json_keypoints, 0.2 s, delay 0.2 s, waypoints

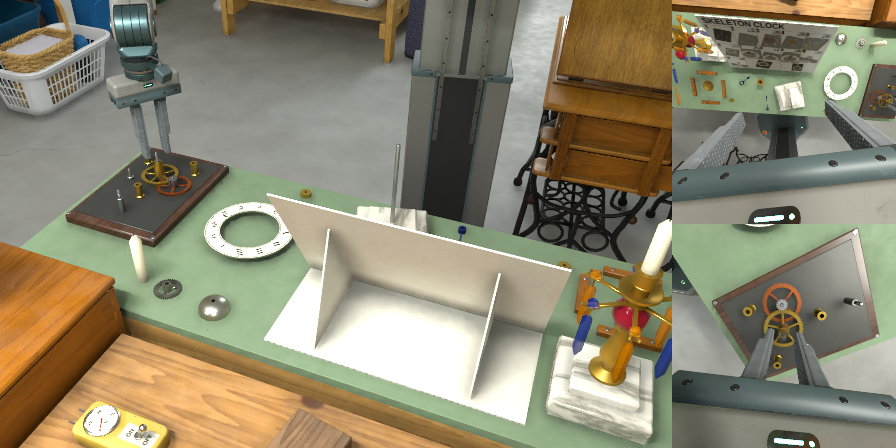R 316 -618 99, 0 0 -100, 71 -71 0, 32. L 512 -99 534, 0 0 -100, 0 -100 0, 128. Base. Camera 1381 -69 788, -78 -12 -61, -17 99 1
{"right": {"points": [316.0, -617.6, 219.3, 297.7, -599.3, 99.2, 334.5, -636.1, 99.3]}, "left": {"points": [512.7, -98.8, 654.1, 512.4, -172.5, 533.9, 512.5, -24.5, 534.2]}, "base": [0.0, 0.0, 0.000]}

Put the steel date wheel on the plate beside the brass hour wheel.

{"right": {"points": [381.7, -564.5, 224.8, 363.7, -546.1, 104.8, 400.7, -582.8, 104.9]}, "left": {"points": [513.0, -98.7, 653.9, 512.9, -172.6, 533.9, 512.9, -24.6, 534.0]}, "base": [-0.5, 0.1, 0.000]}
